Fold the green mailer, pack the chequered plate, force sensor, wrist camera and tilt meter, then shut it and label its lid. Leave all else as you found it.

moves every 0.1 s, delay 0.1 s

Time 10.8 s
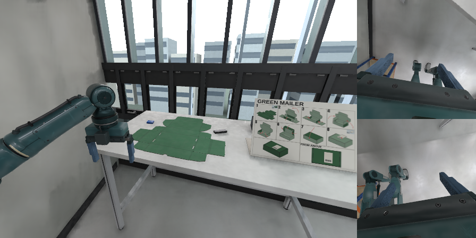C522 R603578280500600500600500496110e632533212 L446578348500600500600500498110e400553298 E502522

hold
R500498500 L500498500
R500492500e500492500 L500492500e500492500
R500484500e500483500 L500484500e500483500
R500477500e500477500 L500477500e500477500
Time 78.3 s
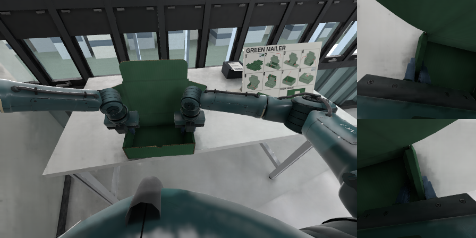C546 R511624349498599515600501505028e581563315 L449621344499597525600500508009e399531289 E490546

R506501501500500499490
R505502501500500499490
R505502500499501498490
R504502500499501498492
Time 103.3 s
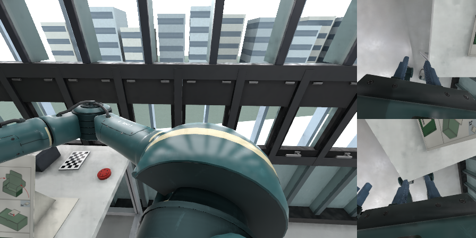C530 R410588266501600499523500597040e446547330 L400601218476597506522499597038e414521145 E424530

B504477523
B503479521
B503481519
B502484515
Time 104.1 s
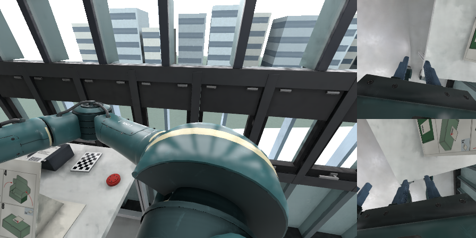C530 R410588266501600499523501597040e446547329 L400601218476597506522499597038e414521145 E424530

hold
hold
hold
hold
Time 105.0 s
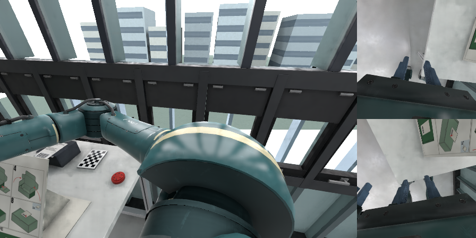C531 R412588271501600499529501596040e452547332 L400601224476597507528499596038e409521150 E427531

E613530
E619531
E605527
E576519
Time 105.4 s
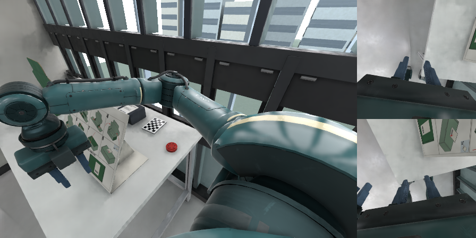C538 R440585306500600499568501573040e503544344 L409598270482597517567499574038e384518199 E453538

hold
hold
hold
hold
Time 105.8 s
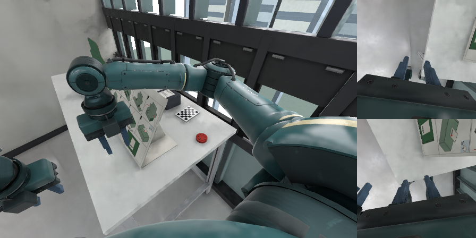C541 R457584317500600499581501558040e526543342 L419597288486597520581499559038e381517223 E465541

hold
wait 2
R507484498502504503505
R515468495504507507511e518480504 Le500500500
R521457494506509508500e525469504
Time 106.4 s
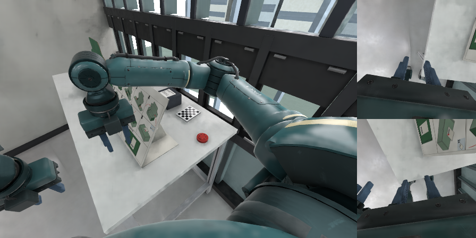C541 R459580317497600501583502555045e528542342 L419597288486597520581499559038e381517223 E465541

R523455495505511507508e526462501
R525454498505512506500e527464499
R528456504504513506508e530468496
R530466518505513505500e537479496
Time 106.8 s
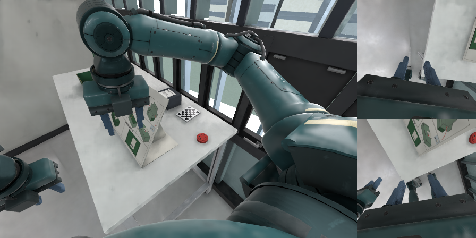C541 R469561315487599510591508542062e538528343 L419597288486597520581499559038e381517224 E465541

R531476532505513504506
R531487542505513503500
R529494546505512502506
R529499548505512501500
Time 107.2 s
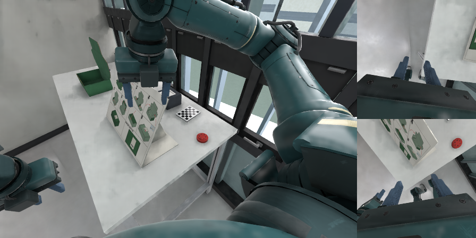C541 R482551329484597520596511524076e555523341 L419597288486597520581499559038e381517223 E465541

R528500548505512500506
R528500548505511500500
R528500547505511500505e526505492
R529500548504511500500
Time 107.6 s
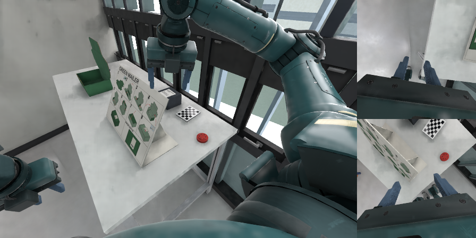C541 R494551350487595529599511508088e569527339 L419597288486597520581499559038e381517223 E465541

R528499548504511500506
R528500547503511499500
R528500547503511499506
R528499547502511500500
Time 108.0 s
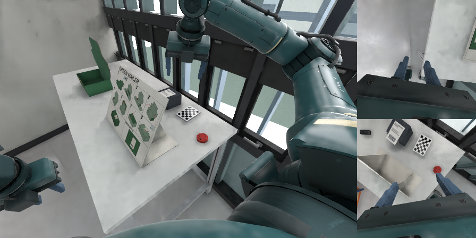C541 R507551370493593535599510492099e577530336 L419597288486597520581499559038e381517224 E465541

R528499547502511500506
R528500547502511499500e501497499
R527503547502512499503
R523510545501512500500
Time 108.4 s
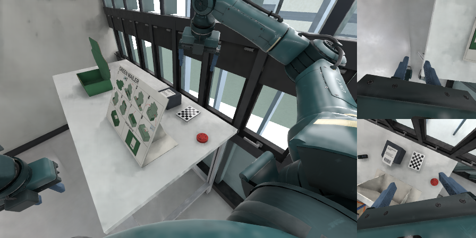C541 R519551391500593538597510476110e579530335 L419597288486597520581499559038e381517223 E465541

R517522541500513500500
R508535533500513501500
R498545523500513501500
R492551515499512501500
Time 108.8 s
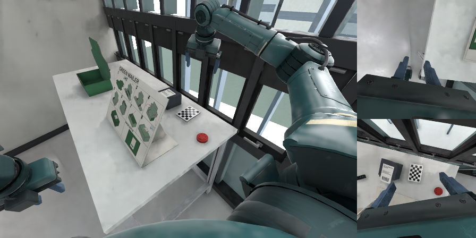C541 R526562407506593536590510458110e575532337 L419597288486597520581499559038e381517224 E465541

R488553511498511501500
R488553509498511500500e480514508
R488553508497511500500e478514507
R489552508497511499500e474516507
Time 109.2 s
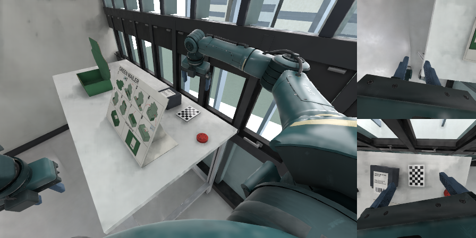C541 R521585411512594532581509443110e568539340 L419597288486597520581499559038e381517224 E465541

R489552508496510499500e469518507
R490551507495510498500
R491550506494509498500
R493545504496506499500
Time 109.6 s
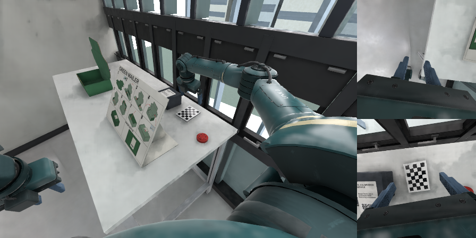C541 R517607415519596522572502430110e555546343 L419597288486597520581499559038e381517224 E465541

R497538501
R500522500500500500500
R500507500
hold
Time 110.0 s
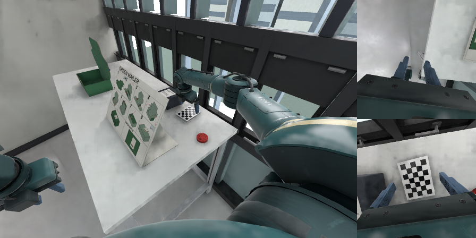C541 R516620416520596519569500428110e545554343 L419597288486597520581499559038e381517223 E465541

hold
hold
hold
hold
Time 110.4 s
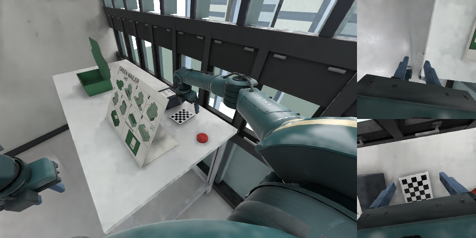C541 R516620416520596519569500428110e545554343 L419597288486597520581499559038e381517224 E465541

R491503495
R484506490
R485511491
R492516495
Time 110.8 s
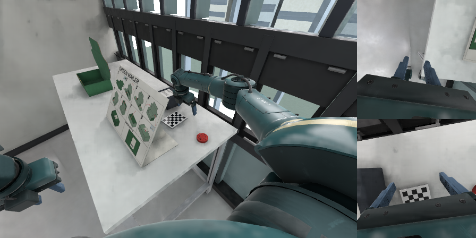C541 R512622413520596519569500428110e544555343 L419597288486597520581499559038e381517224 E465541

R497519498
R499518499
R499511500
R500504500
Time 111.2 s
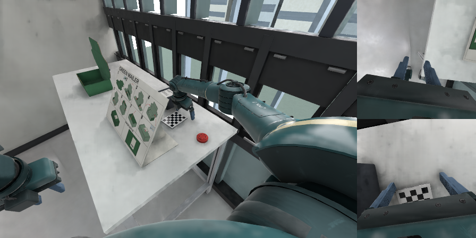C541 R511629412520596519569500428110e541558342 L419597288486597520581499559038e381517223 E465541

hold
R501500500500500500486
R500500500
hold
